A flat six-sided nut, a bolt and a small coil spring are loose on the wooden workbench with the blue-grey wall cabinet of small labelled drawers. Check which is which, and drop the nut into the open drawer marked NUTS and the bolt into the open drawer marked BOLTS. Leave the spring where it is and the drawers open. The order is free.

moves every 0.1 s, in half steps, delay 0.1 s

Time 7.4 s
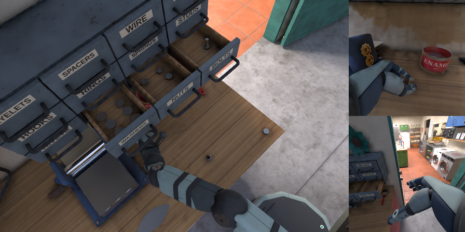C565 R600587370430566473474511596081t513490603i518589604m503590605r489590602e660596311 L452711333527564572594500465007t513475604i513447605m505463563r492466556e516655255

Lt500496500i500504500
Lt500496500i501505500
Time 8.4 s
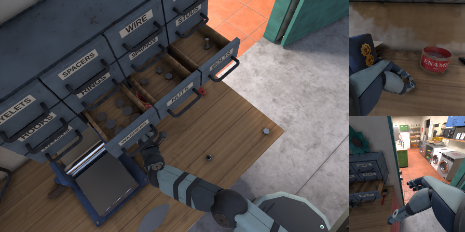C565 R600587370430566473474511596081t513490603i518589604m503590605r489590602e660596311 L452711333527564572594500465000t513470604i513451605m505463559r492466553e517655255

L519468487502500501500t501492498m500500497r500500498e521462516
L534452478504498500500
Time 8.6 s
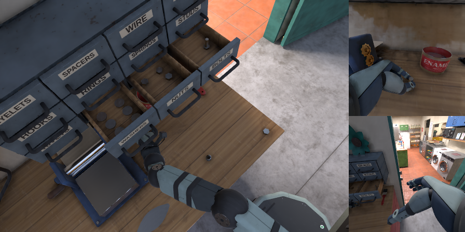C565 R600587370430566473474511596081t513490603i518589604m503590605r489590602e660596311 L453709333527564572594500465000t512470604i513451605m505463558r492466552e519651256

L546442470505496498500m500500498r500500498
L558432462507496499500m500500498r500500498
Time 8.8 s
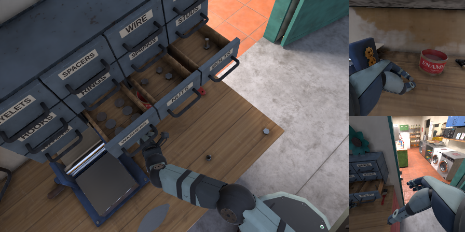C565 R600587370430566473474511596081t513490603i518589604m503590605r489590602e660596311 L457704330526563574594500466000t512470604i513452605m505463556r492466551e524642259

L565428457507496499500
L571426453507496499500m500500498r500499498
